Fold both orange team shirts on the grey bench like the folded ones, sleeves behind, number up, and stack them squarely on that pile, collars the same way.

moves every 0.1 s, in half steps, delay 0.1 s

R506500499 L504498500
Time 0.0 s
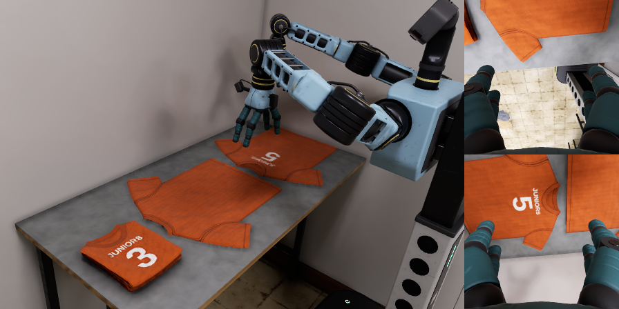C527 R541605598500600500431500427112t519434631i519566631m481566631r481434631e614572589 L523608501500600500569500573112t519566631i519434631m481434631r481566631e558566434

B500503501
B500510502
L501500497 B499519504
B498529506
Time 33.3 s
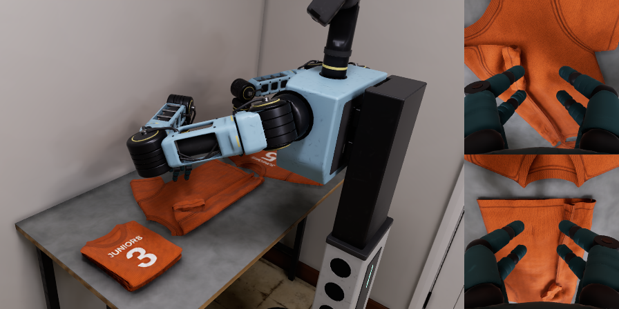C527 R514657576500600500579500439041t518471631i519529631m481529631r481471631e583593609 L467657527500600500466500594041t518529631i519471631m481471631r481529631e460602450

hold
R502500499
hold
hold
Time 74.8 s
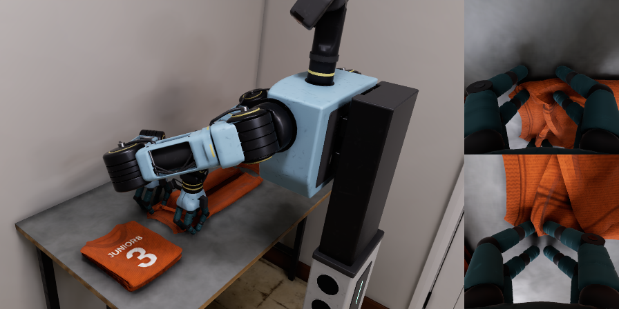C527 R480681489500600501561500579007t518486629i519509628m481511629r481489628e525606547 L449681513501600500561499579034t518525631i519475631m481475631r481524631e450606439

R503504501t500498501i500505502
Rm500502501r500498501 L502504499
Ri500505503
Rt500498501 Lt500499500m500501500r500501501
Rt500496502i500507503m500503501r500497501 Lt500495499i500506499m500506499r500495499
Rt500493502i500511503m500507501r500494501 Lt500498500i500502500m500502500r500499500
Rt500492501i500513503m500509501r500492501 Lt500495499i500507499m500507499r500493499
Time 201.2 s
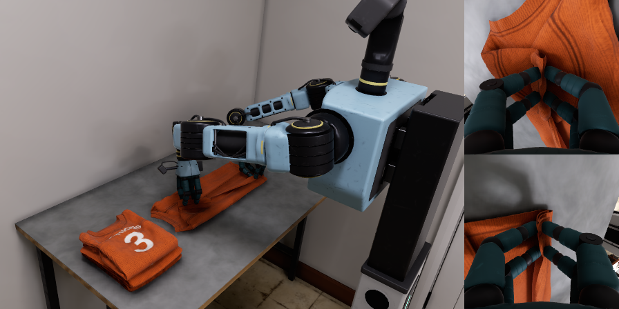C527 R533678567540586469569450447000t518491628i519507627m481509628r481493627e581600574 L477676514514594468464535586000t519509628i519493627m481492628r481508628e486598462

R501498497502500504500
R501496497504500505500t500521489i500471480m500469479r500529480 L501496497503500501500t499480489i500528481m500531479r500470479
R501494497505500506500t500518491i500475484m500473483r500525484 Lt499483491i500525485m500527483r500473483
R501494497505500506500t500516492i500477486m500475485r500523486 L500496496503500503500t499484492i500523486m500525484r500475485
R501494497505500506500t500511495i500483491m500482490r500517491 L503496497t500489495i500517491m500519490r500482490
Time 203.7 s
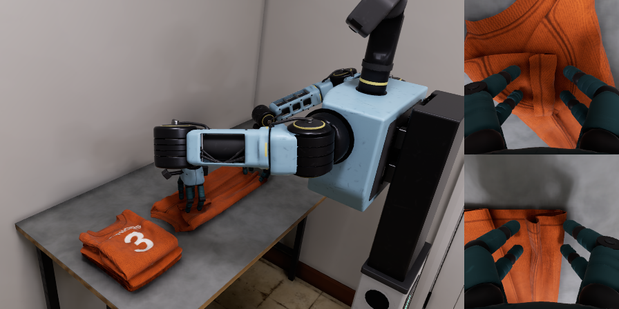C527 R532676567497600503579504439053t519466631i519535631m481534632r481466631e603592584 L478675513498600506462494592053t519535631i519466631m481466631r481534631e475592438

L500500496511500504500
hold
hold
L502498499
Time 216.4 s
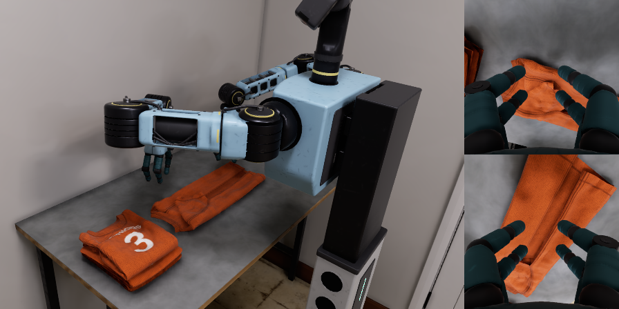C527 R504657561500600500599500488039t519472631i519527631m481528632r481473631e570585596 L451656519500600500521500598039t519527631i519473631m481473631r481527631e448583444

R503500488500496500500 L501500497500502500500
R507498473500490500500 L503500497500506500500
R512498449500482500500 L502500495500510500500
R515500430500476500500 L502502495500512500500
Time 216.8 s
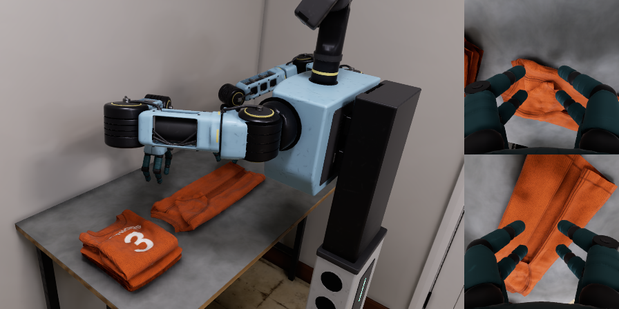C527 R505657558500600500600500491039t519472631i519527631m481528632r481473631e569585596 L451656519500600500522500597039t519527631i519473631m481473631r481527631e448583444

R516502412500468500500 L501502493500516500500
R514502399500464500500 L501504493500518500500
R511502392500460500500 L500506491500522500500
R507502392498460501500 L500508491500522500500
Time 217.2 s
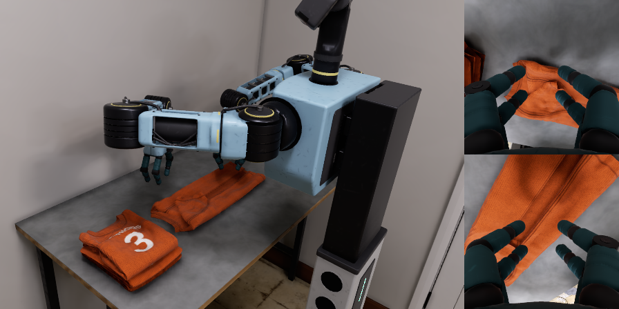C527 R507657545500600501600500508039t519472631i519527631m481528632r481473631e564586594 L451656518500600500531500595039t519527631i519473631m481473631r481527631e448584444

R499504395498460501500 L501508493500522500500
R493504400498460501500 L501508493500522500500
R484506404498458501500 L501508493500520500500
R476506408498458501500 L501508493500518500500
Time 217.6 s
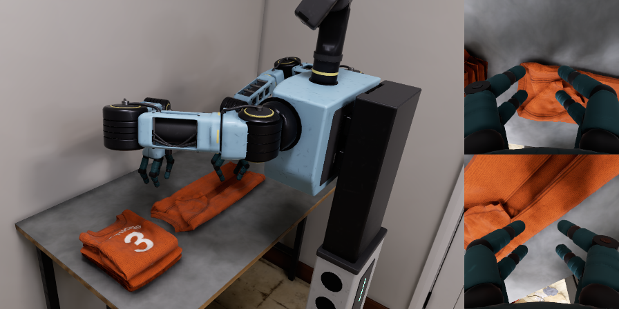C527 R506658528500600500595500530039t519472631i519527631m481528632r481473631e553588588 L451658517500600500542500591039t519527631i519473631m481473631r481527631e448584443

R468506409498458501500 L501510493500516500500
R463508407500458500500 L501510493500516500500
R457510408500458500500 L501512493500516500500
R452512407499458503500 L501512493500514500500
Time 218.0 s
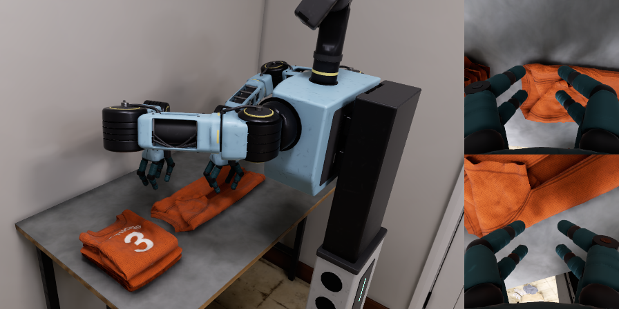C527 R501660514501600500586499551039t519472631i519527631m481528632r481473631e541590579 L451660516500600500550500586039t519527631i519473631m481473631r481527631e448585442

R452514412499458503500 L502514495500514500500
R452518416499458503500 L502516495500514500500
R455522424498460501500 L503522497500514500500
R456528432498462501500 L503528497501512502500
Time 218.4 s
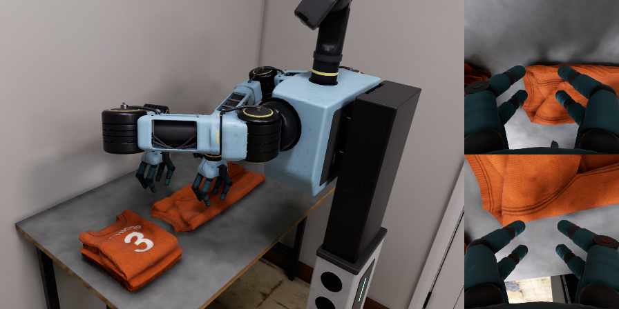C527 R493662500501600501572499570039t519472631i519527631m481528632r481473631e531592566 L451662515500600500557500582039t519527631i519473631m481473631r481527631e448586442

R464540444498474501500 L504538498
R470550457 L502548499
R480552470 L503550501500502500500
R487544480499498503500 L503544501
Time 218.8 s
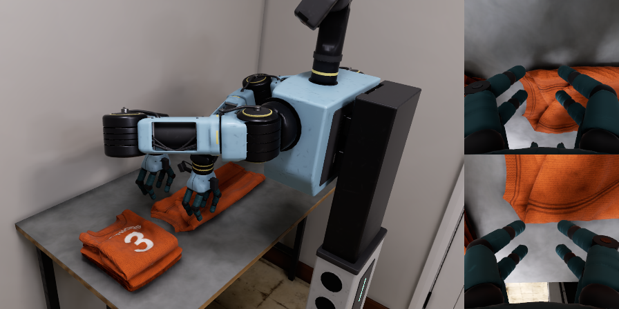C527 R487669491501600500561499579039t519472631i519527631m481527632r481473631e526595555 L451669515500600500561500580039t519527631i519473631m481473631r481527631e448588442

R493530490 L503528501
hold
hold
L504502498
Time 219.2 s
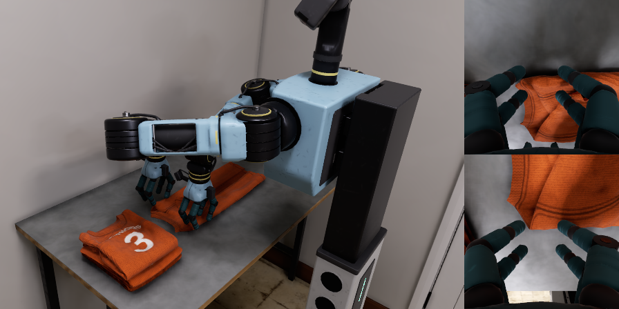C527 R485673489500600500561500580039t519472631i519527631m481528632r481473631e525598551 L451673515500600500561500579039t519527631i519473631m481473631r481527631e449591444

hold
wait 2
L503498501
R503498501 L503496503
hold
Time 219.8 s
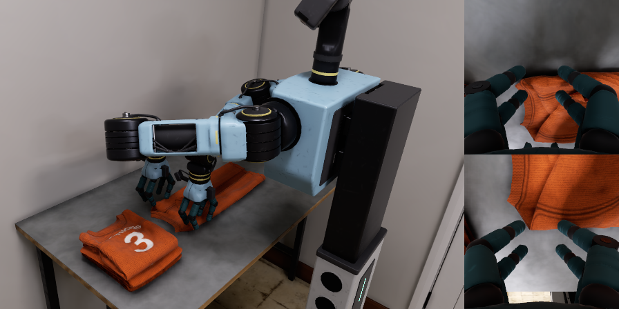C527 R485674489500600500561500579039t519472631i519527631m481528632r481473631e525598551 L451674515500600500561500579039t519527631i519473631m481473631r481527631e449591443

R503498503
hold
L503498501
hold
hold
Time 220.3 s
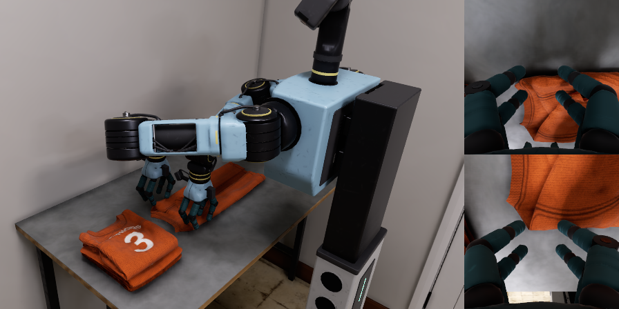C527 R485673489500600500561500579039t519472631i519527631m481528632r481473631e525598551 L451673515500600500561500579039t519527631i519473631m481473631r481527631e449591444

R503502501 L503502501
R503506501 L505506502
R503510503 L507510501
R504514505 L508514503
R507516506 L508516503
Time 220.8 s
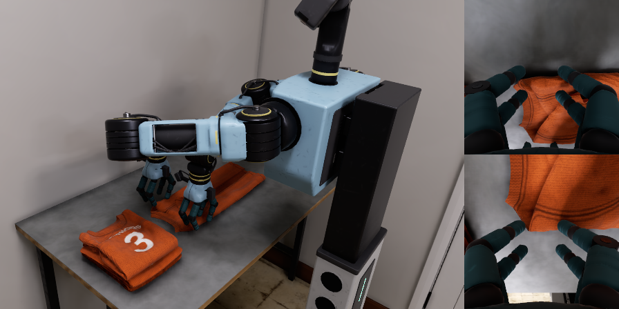C527 R485675489500600500561500579039t519472631i519527631m481528632r481473631e525598551 L451675515500600500561500579039t519527631i519473631m481473631r481527631e449591444

R508516508 L508516503
R505514506 L508514503
R504510505501500502500 L507510501
R503506503 L505506502
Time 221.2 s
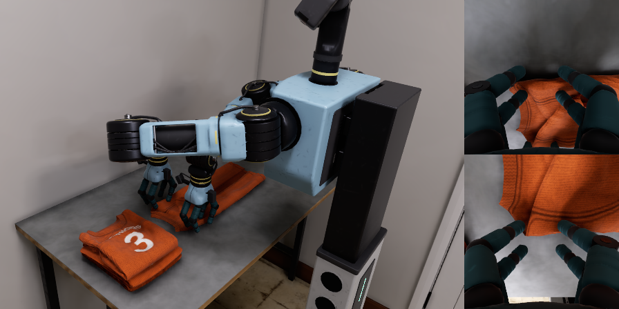C527 R486677490500600500561500579039t519472631i519527631m481528632r481473631e526600551 L452677516500600500561500579039t519527631i519473631m481473631r481527631e449593445

hold
hold
R503500501
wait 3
R503500501 L504500498
R503502501 L502502499
R503504501 L502504499
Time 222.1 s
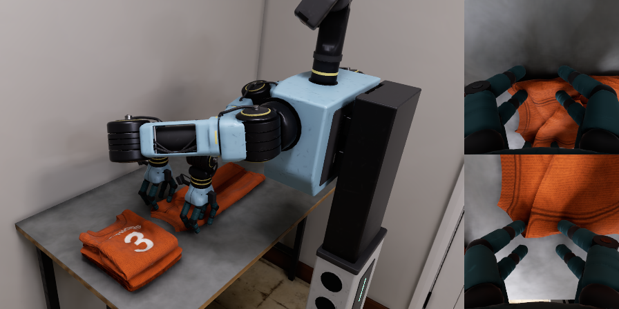C527 R486678490500600500561500579039t519472631i519527631m481528632r481473631e526600551 L452678516500600500561500579039t519527631i519473631m481473631r481527631e450593446

R503504501 L502506499
R502506499 L503506501
L503506501
R502506499 L503506501
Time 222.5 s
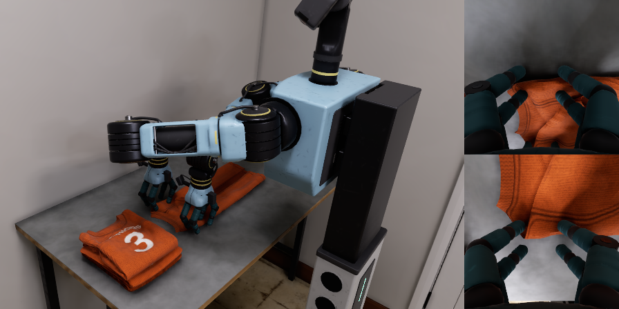C527 R486679490500600500561500579039t519472631i519527631m481528632r481473631e526600551 L452679516500600500561500579039t519527631i519473631m481473631r481527631e450594446

hold
R503506501 L502504499
L502506499
R504506500 L503506501
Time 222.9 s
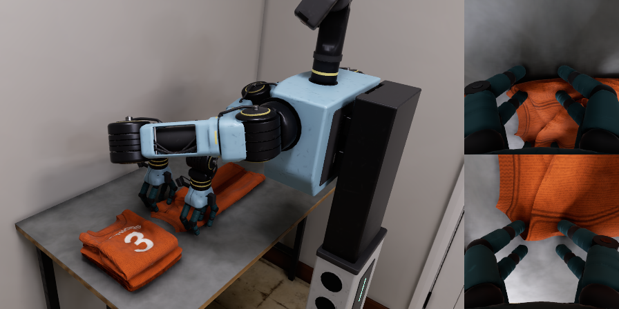C527 R486680490500600500561500579039t519472631i519527631m481528632r481473631e526601551 L452680516500600500561500579039t519527631i519473631m481473631r481527631e450594446

L503506501
Rt500503500i500496500m500494499r500504500 Lt500498500i500503500m500504499r500497500
Rt500510498i500486497m500484496r500515497 Lt500493499i500511498m500512497r500490498
Rt500516495i500476492m500475491r500524492 Lt500497500i500504500m500505499r500496500
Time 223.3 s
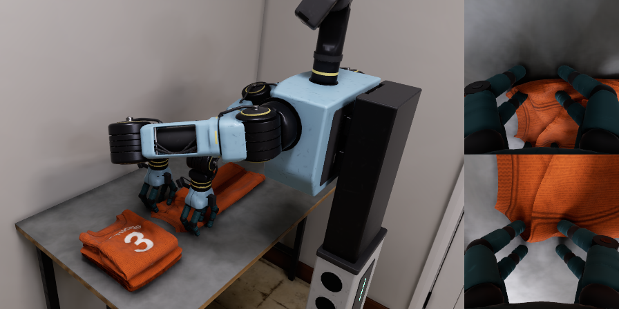C527 R486680490500600500561500579037t519473631i519527631m481527631r481473631e526601551 L452681516500600500561500579038t519527631i519473631m481473631r481527631e450595446

R500502500t500515496m500478492r500522493 Lt500492498i500512497m500513497r500487497
R500502500t500508499i500489497m500489497r500510497 Lt500502500i500496501m500495501r500503501
R502502499t500501502i500499502m500500502r500500502 L502504499t500503501r500504502
R502502499t500498502i500504504m500503503r500497503 Lr500508503
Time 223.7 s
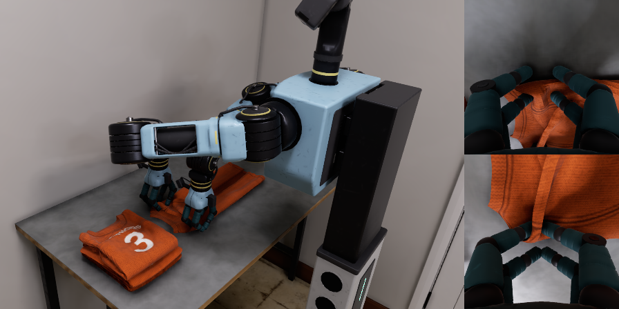C527 R486681490500600500561500579001t519489627i519506625m481506625r481493625e526601551 L452681516500600500561500579023t519521630i519482629m481483629r481519629e450595446

R503504501t500498502i500504504m500503503r500497503 Lr500508503
Ri500504502m500503502r500497502 Lm500497501r500508502
R501504502t500499501i500504502m500503502r500497502 Lr500509502
R501504502 Lr500510502
